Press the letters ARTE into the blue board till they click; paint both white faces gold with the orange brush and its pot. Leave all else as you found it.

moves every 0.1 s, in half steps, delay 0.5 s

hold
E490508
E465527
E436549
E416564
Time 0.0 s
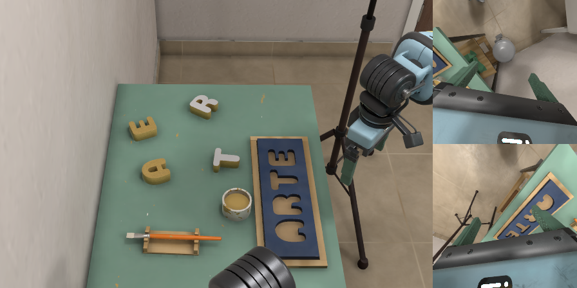C547 R576719434499600500435499424110e641682474 L513696323500600501435501424110e566657268

E417564
E439546
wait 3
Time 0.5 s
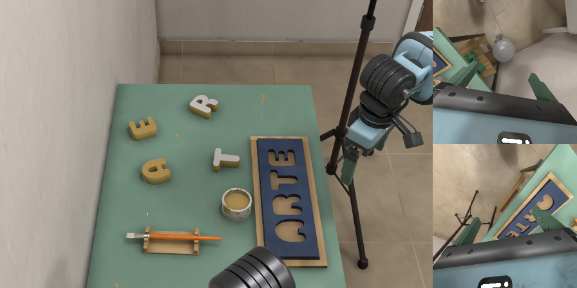C547 R576719434499600500435499424110e641682474 L513696323500600501435501424110e566657268

hold
hold
hold
hold
R500492500e496508501 L500494500e493504495
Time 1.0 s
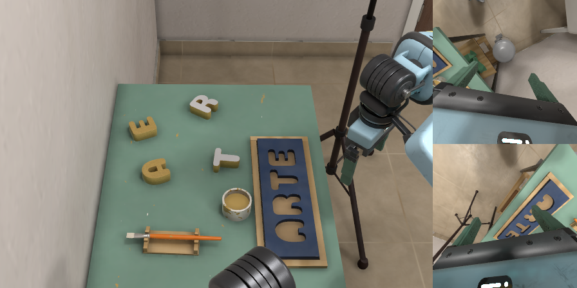C547 R576719434499600500435499424110e641682474 L513696323500600501435501424110e566657268

R502478499e490510501 L502478499e484502488
R502464499e490502498 L503462497e483490486
R502452499501500502500e490490495 L502452499501500502500e486478491
R500446500e491484492 L500448500e489474496
R498454501e492480491 L500454500e490472498
R498464501e496478493 L498462501e493470498
R500466500e498478494 L497466500e494468500
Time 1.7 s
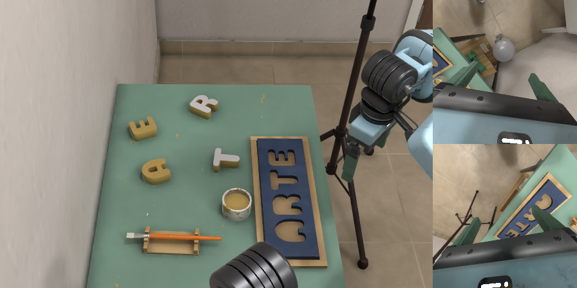C547 R576714434499600500435499424110e639682474 L513691323500600501435500424110e563656267

R500464500e496480493 L498464501e493470501
R498472501e496484495 L498472501e490474498
R498488501499500498500e496496498 L498488501499500498500e490486498
Le494498500
hold
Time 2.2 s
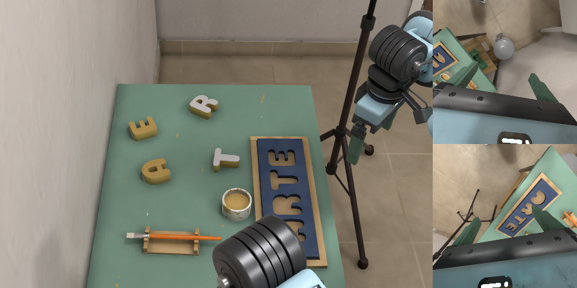C547 R576702434498600500435499424110e638677471 L513679323499600501435500424110e561648266

hold
R502498499
hold
B502498502
B505495508
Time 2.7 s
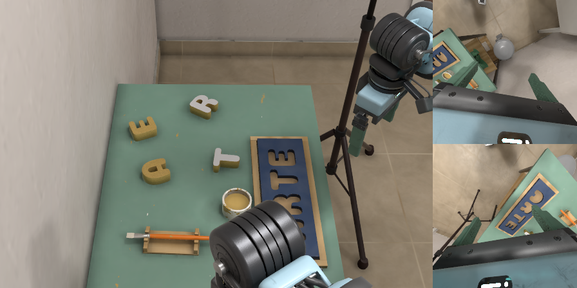C547 R576698434499600500435499424110e637675471 L513676323500600500435500424110e559645266

B509491514
B513486520
B517482527
B521479533
B525476537
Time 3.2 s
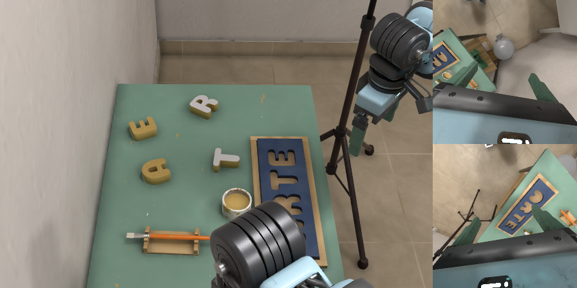C547 R575698434499600500435499424110e637675471 L513676323500600501435500424110e559645266

B527473541
B530471545
B532469549
B535467552
B536466554
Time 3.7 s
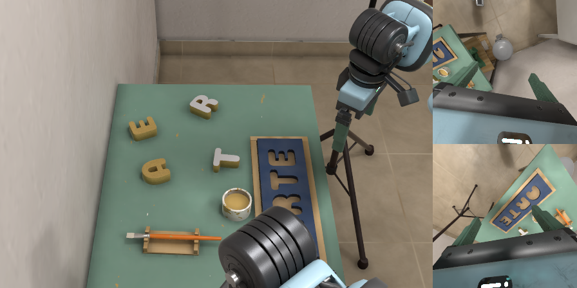C547 R566698438499600500443499418110e625675479 L515675321500600501443500418110e566645268

B537465555
B537464556
B537464556
B536465555
B535466553
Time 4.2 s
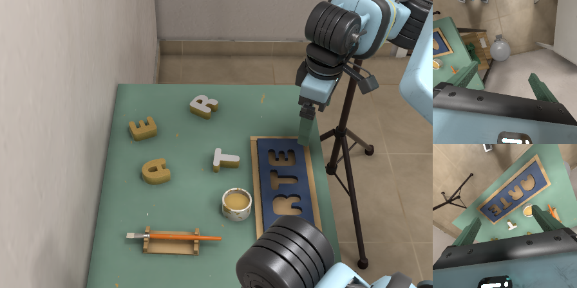C547 R546698443499600500461499408110e593675496 L520675318500600501461500408110e581645277

B533468550
B531470547
B529472543
B526475539
B522478535
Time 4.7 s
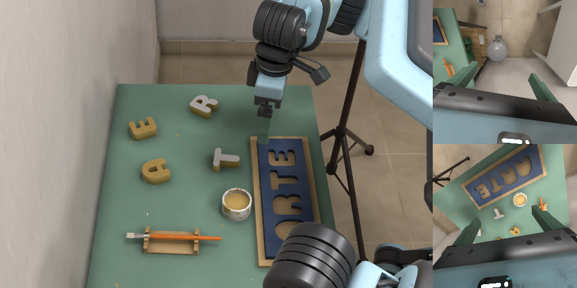C547 R527698444499600499479499402110e566675504 L525675316500600500479500402110e592645286

B518481529
B515485523
B511489517
B507493511
hold
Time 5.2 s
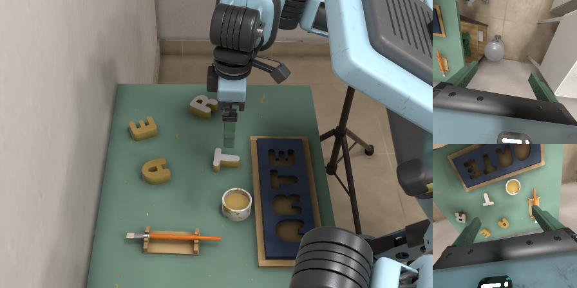C547 R509698441499600499496499400110e537675507 L529675315500600500496500400110e600645298

hold
hold
hold
hold
R494510504500506500500e502492506
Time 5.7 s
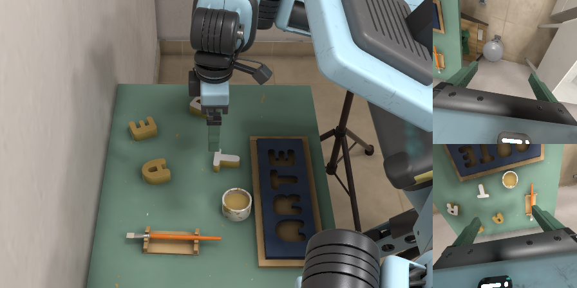C547 R502698439499600499503499400110e524675507 L531676315500600500503500400110e604645303

R488524508500516500500e506486518
R476542513500530500500e505488522
R464560519500542500492e505492524
R455574525500550500500e501512524
R449584529500556500488
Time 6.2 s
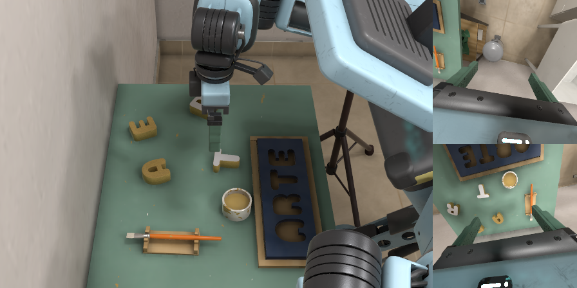C547 R502699439499600499501499400110e524675508 L532675314500600500503500400110e604645303

R449588529500558500500
R449588529502560500492
R449584527502560500500
R447578527500560500497
R445564529500556502500
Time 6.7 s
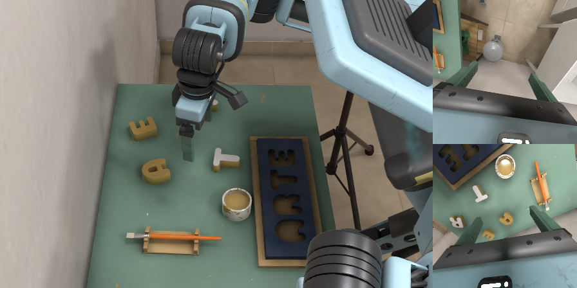C547 R494714444499600500466499406095e525674513 L532676314500600500503500400110e604645303

R447548531502552502500
R457528523500540500500
R468518515500528500500
R482512510500514500500
R494506504
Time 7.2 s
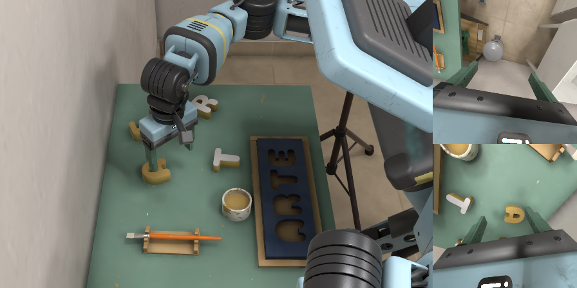C547 R479737452500600500420500440083e523686515 L532675314500600500503500400110e604645303

R500502500500500502500
hold
R500500500
hold
hold
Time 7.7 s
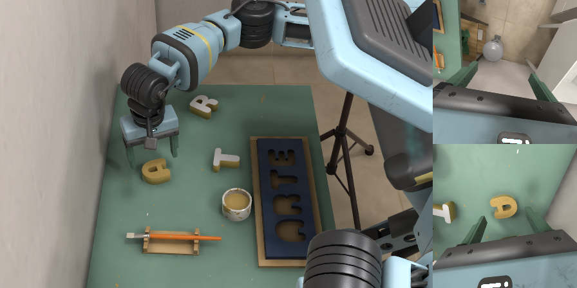C547 R470743456501600500407501464083e523690512 L532675314500600500503500400110e604645303

hold
R500504498
R500508496
R500516494500502500500
R500522492500502500487
R502526494
R502524496500500500487
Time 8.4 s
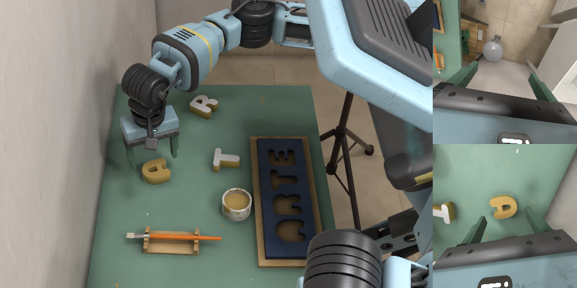C547 R470743456500600500407500464083e523691513 L532675314500600500503500400110e604645303

R500518498
R500512498
hold
R500502500
R500500500500500500473
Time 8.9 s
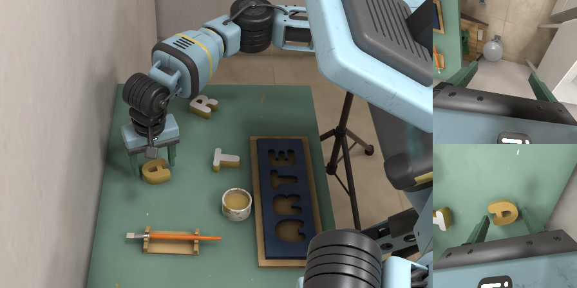C547 R470749455500600500406500465066e523693512 L532676314500600500503500400110e604645303

hold
hold
hold
hold
hold
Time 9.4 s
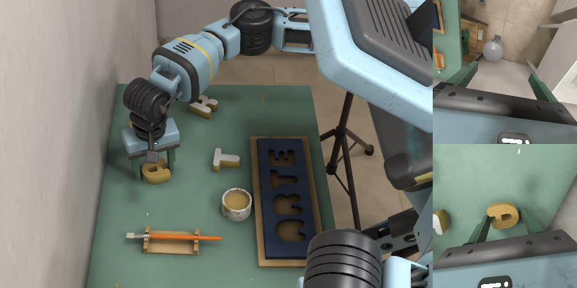C547 R470751455500600500406500465059e522694511 L532675314500600500503500400110e604645303

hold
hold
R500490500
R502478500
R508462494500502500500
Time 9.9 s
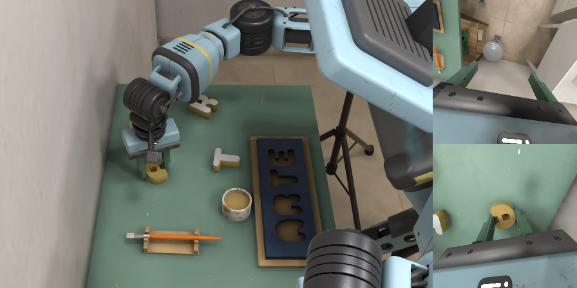C547 R470751455500600500406500465041e522694511 L532675314500600500503500400110e604645303

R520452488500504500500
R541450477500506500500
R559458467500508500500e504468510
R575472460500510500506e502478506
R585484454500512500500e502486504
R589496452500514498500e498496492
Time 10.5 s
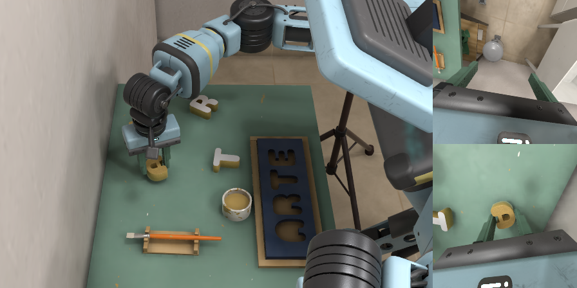C547 R471746454500600500406500465041e523692512 L532675314500600500503500400110e604645303

R591498450500514498500e498494488
R591498448500512500500e496498480
R593498448500512500509e497496476
R593498448500514500500
R591498450500514500490
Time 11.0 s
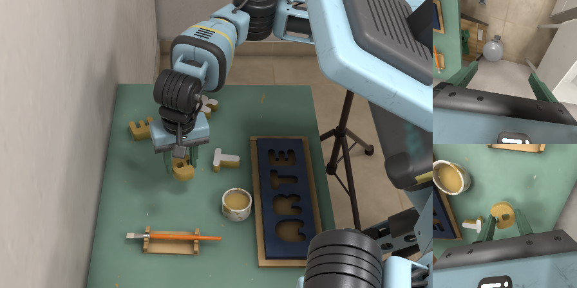C547 R491737443499600500403499475041e523686513 L532676314500600500503500400110e604645303

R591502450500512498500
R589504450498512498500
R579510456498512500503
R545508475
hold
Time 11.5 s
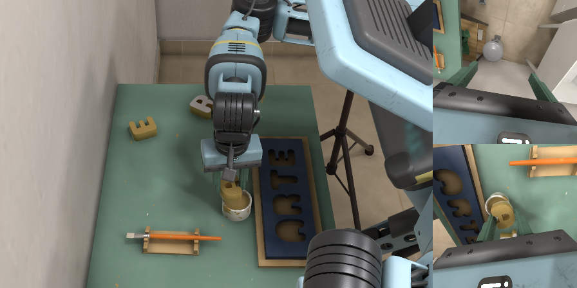C547 R516736430499600500401499487040e522684505 L532675314500600500503500400110e604645303

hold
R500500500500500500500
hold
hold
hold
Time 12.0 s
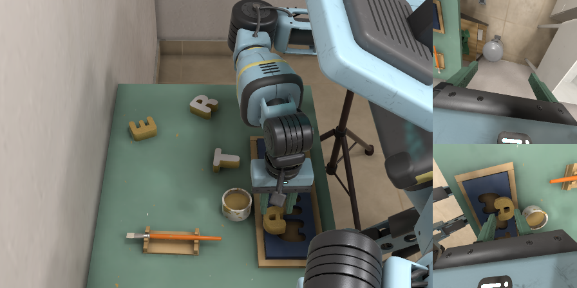C547 R535738420499600500400499496040e522684496 L532676314500600500503500400110e604645303

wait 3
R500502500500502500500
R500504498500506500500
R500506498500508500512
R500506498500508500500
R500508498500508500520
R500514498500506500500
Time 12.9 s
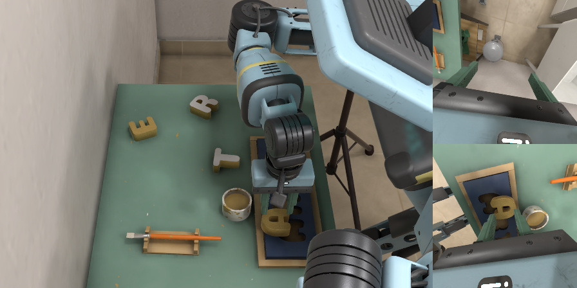C547 R535738420500600500400500496040e522685496 L532675314500600500503500400110e604645303

R500522498500504500506
R500526498
R500526500500502498495
R500520500
R500512500
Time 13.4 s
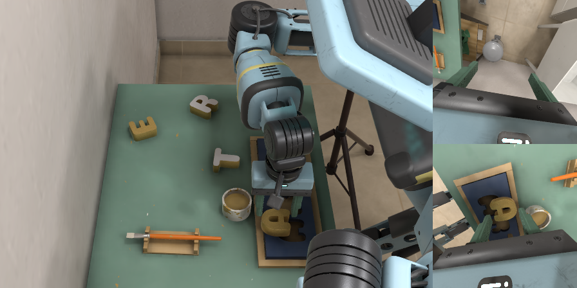C547 R535740419500600500400500503065e522685496 L532675314500600500503500400110e604645303

R500506500
hold
hold
R500500500500500500474
hold
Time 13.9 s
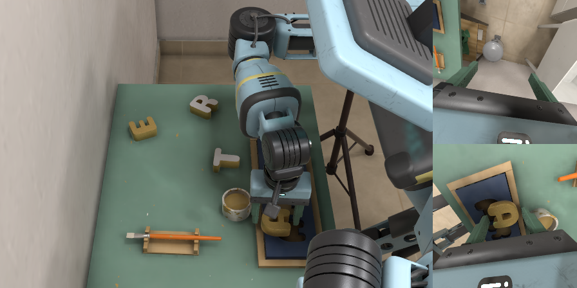C547 R534746419500600500400500505071e522689495 L532675314500600500503500400110e604645303

hold
hold
hold
hold
hold
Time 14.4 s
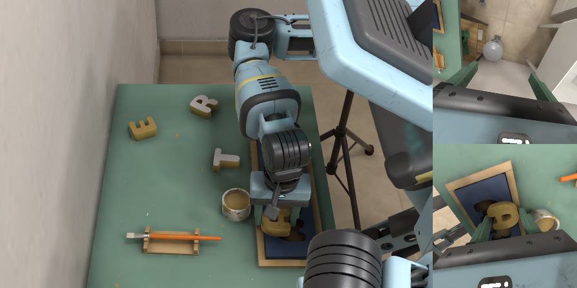C547 R534747419500600500400500505056e522689495 L532675314500600500503500400110e604645303

R500500500500500500497
hold
hold
hold
hold
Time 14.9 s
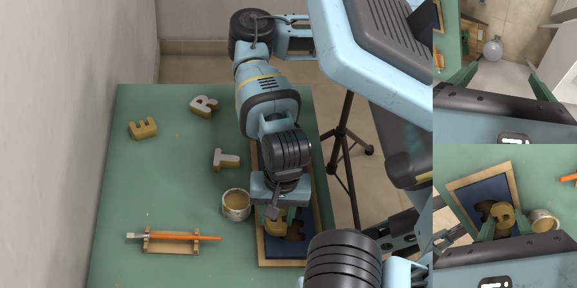C547 R534747419500600500400500505042e522689495 L532675314500600500503500400110e604645303

R500496500
R502492500
R504488498
R508486496500498500500
R516488494500496500500
R522492493500494500500
R524496491500494500500
R524500491500494500500
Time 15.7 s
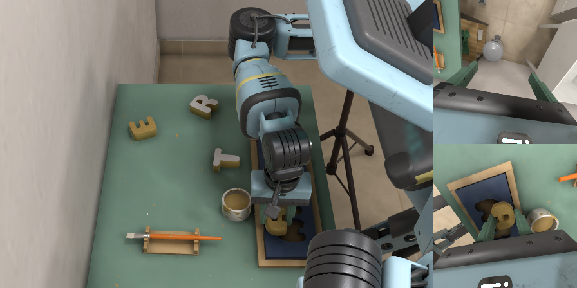C547 R535746419500600500400500505040e522689495 L532675314500600500503500400110e604645303

R518500492
R510500496500498500500
R504500498
hold
hold
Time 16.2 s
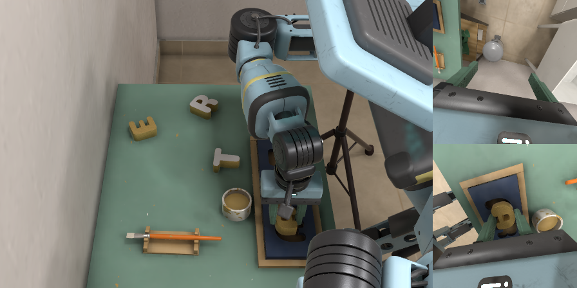C547 R541743417500600500400500500040e522688492 L532675314500600500503500400110e604645303

R500502500
R502504500
R502508500500502500500
R502512500500504500500
R502514500
R502514500
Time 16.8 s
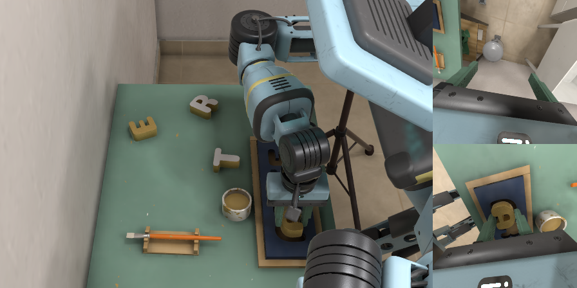C547 R542743416500600500400500499040e522688491 L532675314500600500503500400110e604645303

R500514500
R500512500
R500508500
R500506500500500500525
hold
